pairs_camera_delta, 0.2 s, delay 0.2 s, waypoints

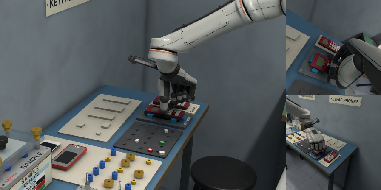R 91 56 1633, -6 92 39, 46 -33 83, 5, tips 25 47 154, 25 86 156, 9 61 105, -14 58 92, -31 57 83. Base. Camera 705, 5 -92 -38

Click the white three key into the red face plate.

position x=+0 y=-6 z=-2 rotation rx=-0.3 ry=+0.0 rz=-0.2 grip=+1 thumb thumb_x=+0 thumb_y=+0 thumb_z=+0 index index_x=+0 index_y=+0 index_z=+1 middle middle_x=+0 middle_y=+0 middle_z=+0 ring ring_x=+0 ring_y=-1 ring_z=+1 little little_x=+2 little_y=-2 little_z=+2 | base forward=+0 left=+0 turn_left=+0.0
